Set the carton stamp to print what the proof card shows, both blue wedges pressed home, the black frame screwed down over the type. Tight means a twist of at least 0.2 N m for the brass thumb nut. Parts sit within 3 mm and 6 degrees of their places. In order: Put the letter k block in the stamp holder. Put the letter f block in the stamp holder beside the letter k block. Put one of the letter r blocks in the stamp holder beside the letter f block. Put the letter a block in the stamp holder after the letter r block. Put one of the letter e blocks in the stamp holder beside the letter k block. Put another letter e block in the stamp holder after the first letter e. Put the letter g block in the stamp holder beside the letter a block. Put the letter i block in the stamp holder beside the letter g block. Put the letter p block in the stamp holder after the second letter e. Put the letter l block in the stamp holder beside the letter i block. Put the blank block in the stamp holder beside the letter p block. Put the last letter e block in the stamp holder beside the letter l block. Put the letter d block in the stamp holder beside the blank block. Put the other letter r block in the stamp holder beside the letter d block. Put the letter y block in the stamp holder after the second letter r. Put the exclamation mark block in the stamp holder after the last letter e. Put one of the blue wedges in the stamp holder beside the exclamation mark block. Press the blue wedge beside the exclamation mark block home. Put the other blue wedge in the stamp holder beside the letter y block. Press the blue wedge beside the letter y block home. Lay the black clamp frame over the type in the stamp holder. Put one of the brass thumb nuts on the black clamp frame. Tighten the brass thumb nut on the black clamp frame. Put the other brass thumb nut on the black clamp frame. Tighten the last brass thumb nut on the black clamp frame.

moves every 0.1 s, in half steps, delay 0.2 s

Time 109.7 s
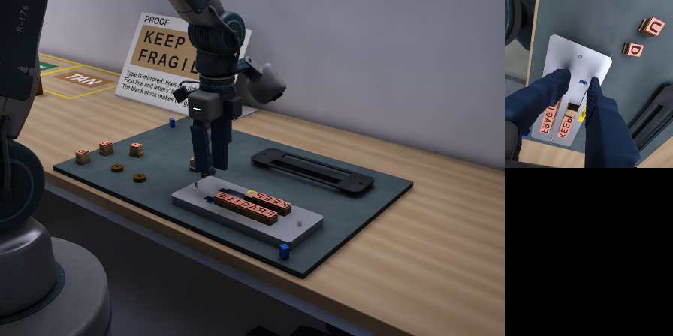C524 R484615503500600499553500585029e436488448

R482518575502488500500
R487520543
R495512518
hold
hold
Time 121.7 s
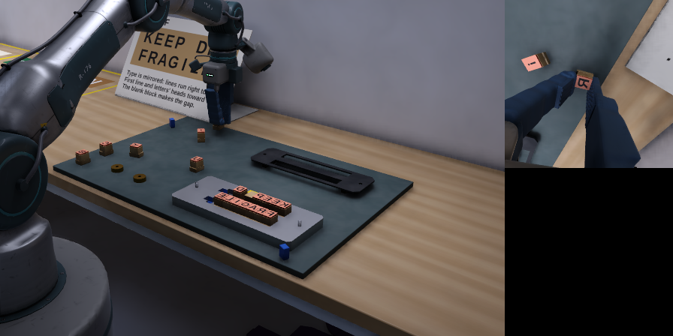C524 R484623589500600500548500588020e446537503

R506468396500412502500
R507488376500398502500
R507494376500396502500
R507496378500396500500
R507498378498394500500
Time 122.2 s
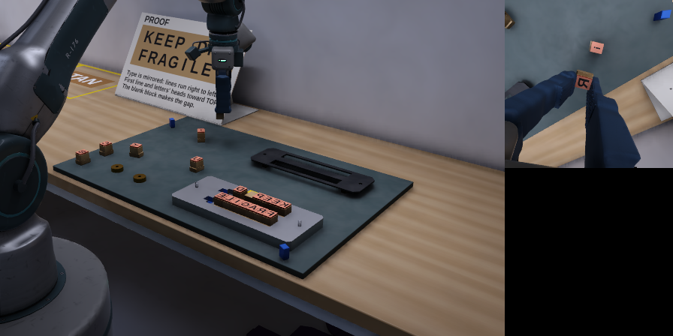C524 R485610569500600501489499599020e444514488

R505498378498394500500
R505498378498396502500
R507496378498396502500
R507496378498394500500
R507498378498394500500
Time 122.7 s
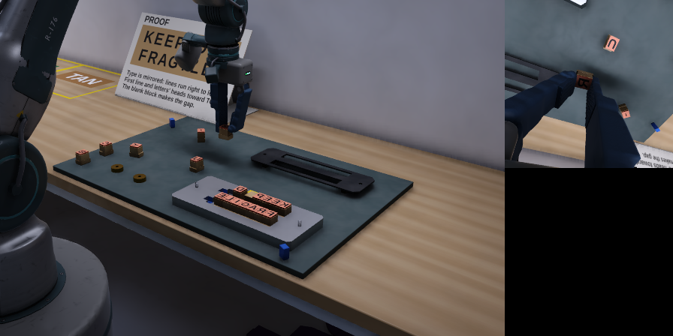C524 R486611537500600501411500547020e441497467

R507498378498396500500
R507498382498398500500
R506500390498402500500
R505516414498424500500
R505532442498450500500
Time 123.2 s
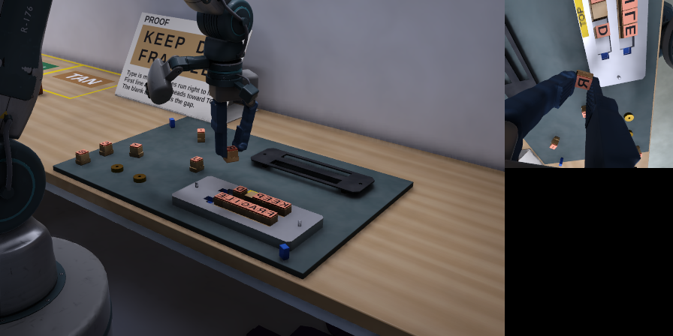C524 R487611505500600502412501453020e437488448

R504538472496476500500
R501534490498492498500
R498520500
hold
hold
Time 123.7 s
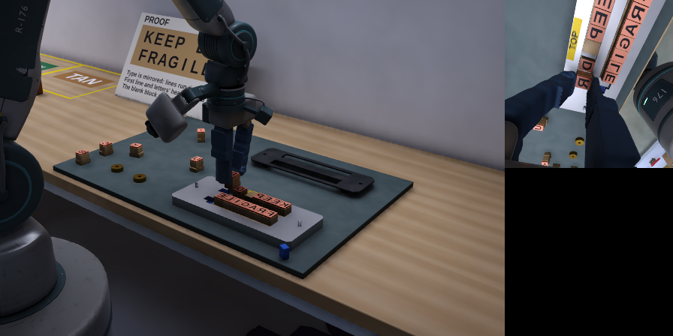C524 R489618491500600500438500421020e438488445

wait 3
R498498500
hold
hold
R498498500
hold
hold
R498504498
R498510498
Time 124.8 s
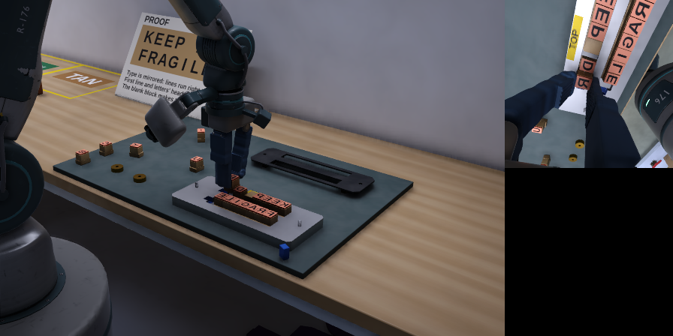C524 R488619492500600500438500421020e438488446

R500514498
R500514498
R502512494
R504508492500500500500
R507504490
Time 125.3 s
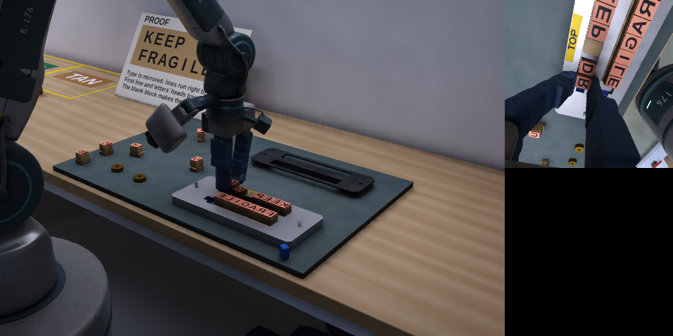C524 R488622492500600500438500421020e440489447

R507502490
R502500492
hold
hold
R498500496498500500510
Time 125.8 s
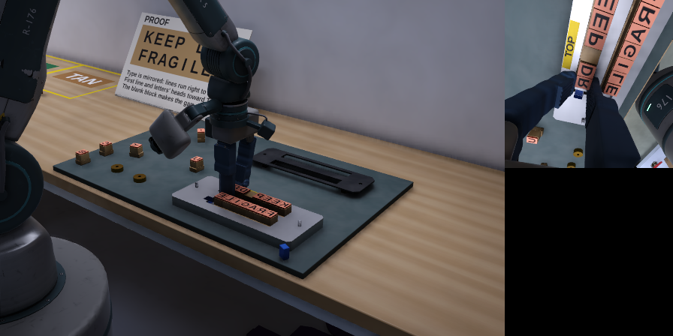C524 R490624490500600501438501421020e442489447

R498500496498500500508
hold
hold
hold
R498496500
